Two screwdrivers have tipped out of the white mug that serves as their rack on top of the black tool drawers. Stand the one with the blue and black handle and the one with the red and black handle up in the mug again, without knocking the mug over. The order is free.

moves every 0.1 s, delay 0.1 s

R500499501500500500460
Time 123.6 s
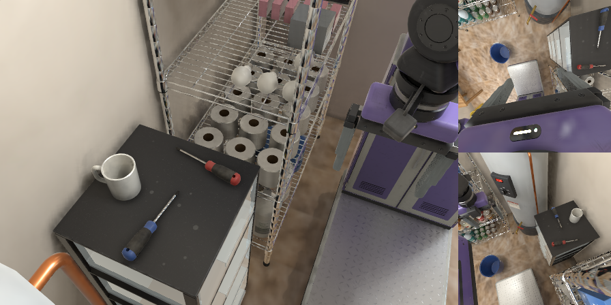C551 R556621334500600500408500540110e610580274

R495506507501497500500
R488516515503493501500
R482524522504489502500
R478529527506486502500
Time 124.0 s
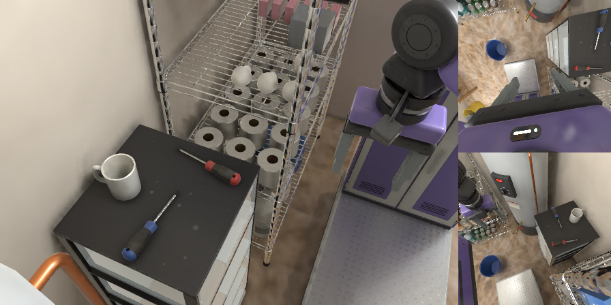C551 R552626338499600503406498533071e607581275

R476532530507484502500e474519501
R476533530507483502500e471527500
R475532530508482503500e476522502
R475532530508482503500e480516504
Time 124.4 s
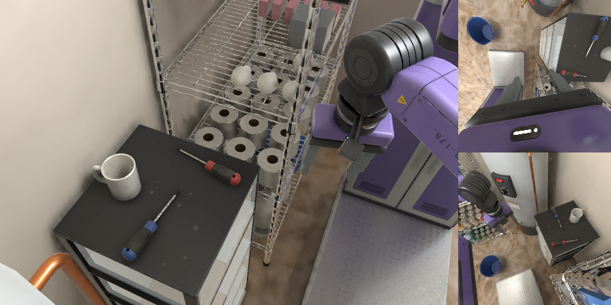C551 R541641351495599512401494508070e596588276

R476532530507483503500
R476532529507483503500
R475532528507483503500
R475532528508483503500
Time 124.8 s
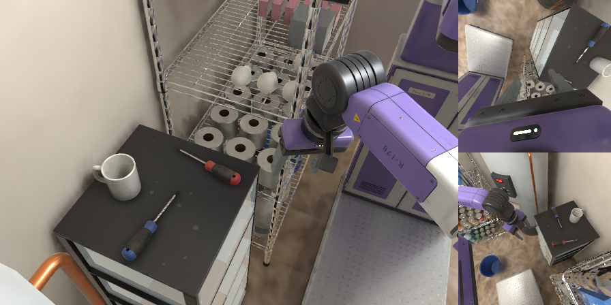C551 R530656364487597520402491481070e587594279

R475532529508482503500
R475532528507482503500
R475533528507483503500
R475533527508483503500
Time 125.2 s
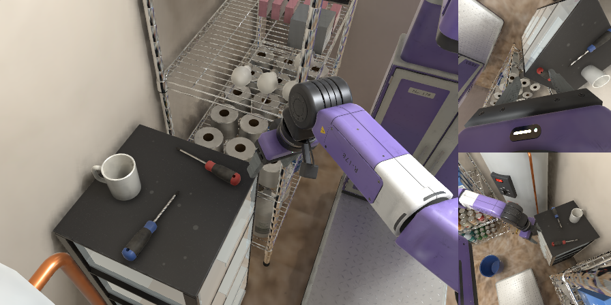C551 R519671376478594526411492455070e576601284

R475533527508482503500
R475533527507482503500
R475533526507483503500e478534518
R476533524507483503500
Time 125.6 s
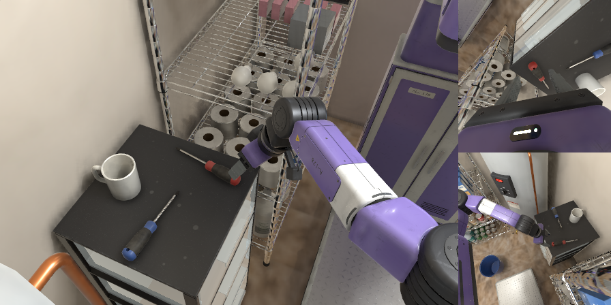C551 R508686388468590529426495433070e566611291

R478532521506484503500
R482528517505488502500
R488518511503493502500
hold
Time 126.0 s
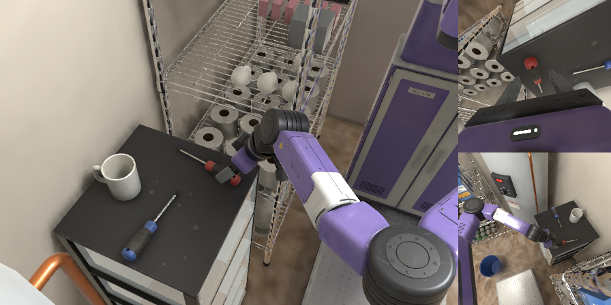C551 R499700397460587529441500419070e559626299

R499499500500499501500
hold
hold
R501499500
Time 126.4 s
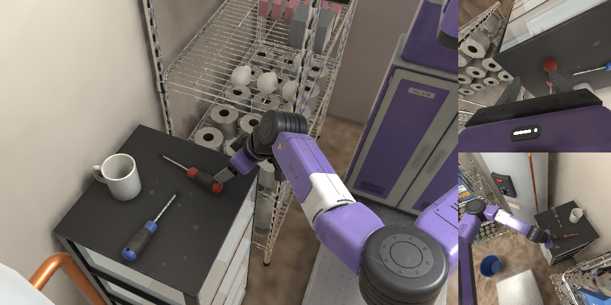C551 R498701397459587528443500418070e558628300

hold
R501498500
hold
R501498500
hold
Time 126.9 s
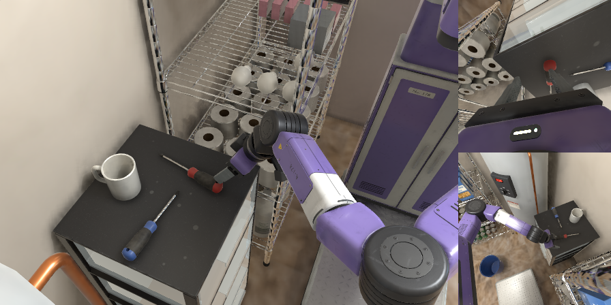C551 R498701397459587528443500418070e558628300

hold
R489496493
R478495487500501500500
R475499487
R478502490
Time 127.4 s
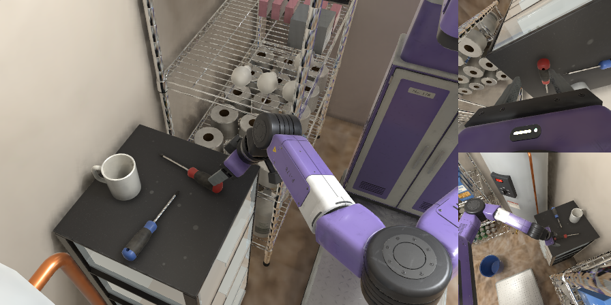C551 R493700394459587529442500418070e558627299

R488502494
R497499498
R500498500
hold
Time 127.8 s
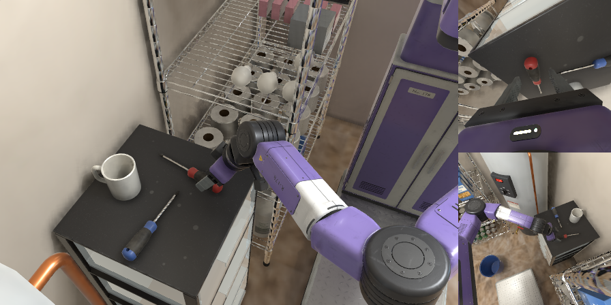C551 R487701391459587529442500418070e558628299

R500501501
R496510504
R491518506
R491519507
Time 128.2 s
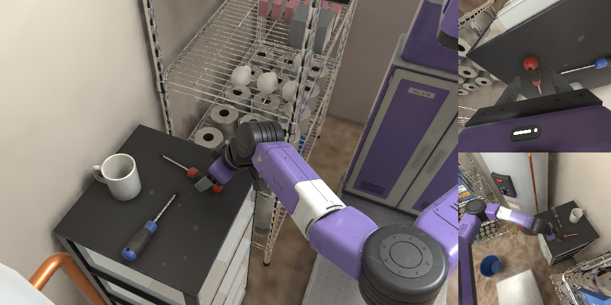C551 R486703392459587529442500418070e558629300

R493515505
R497508503
hold
hold
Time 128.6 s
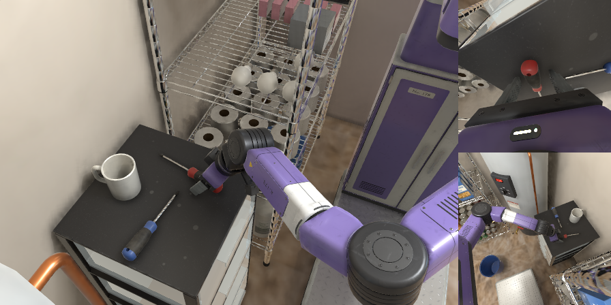C551 R483710394459587529442500418070e556634304

R501498500500501500460
R501498500500501500460
R500499500500500500460
R500499500500500500460
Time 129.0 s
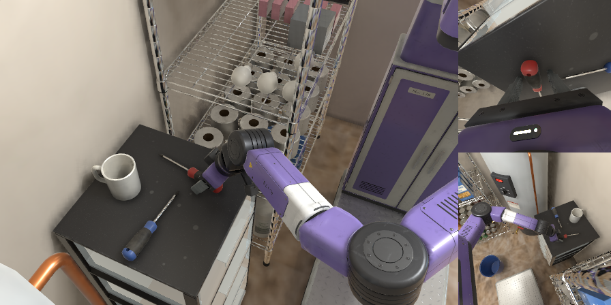C551 R483710394460587529441500419051e556634304

R501499501500500500467
hold
hold
hold
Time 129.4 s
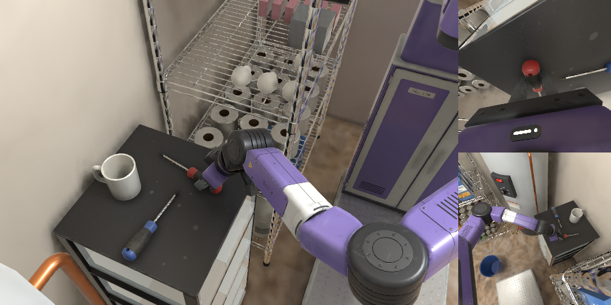C551 R483710394460587529442500419033e556634304

R501498500
R501496500
R500485500498502501500
R499473500494505501500
R500470499491509501500
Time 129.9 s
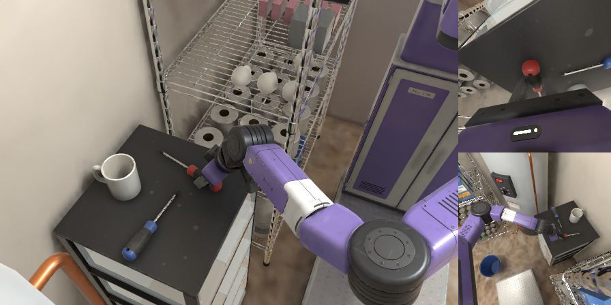C551 R483706394460587528440498420033e555632304

R499473498488512501500
R498475499487513501500
R497476499487513501500
R497477499486513501500
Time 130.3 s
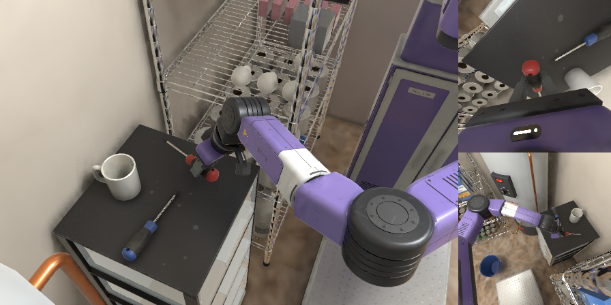C551 R482696393462590520428485432033e552619309

R496477499486513501500
R495476499487513501500
R494476499487513501500
R492477499486512501500
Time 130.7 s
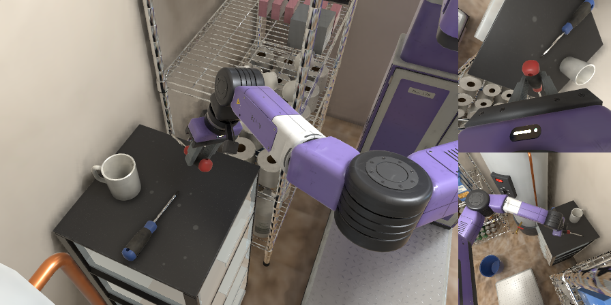C551 R479685393464593507415470456033e549608316

R492477499486512501500
R491477499487513501500
R490478499487513502500
R489478499487513502500
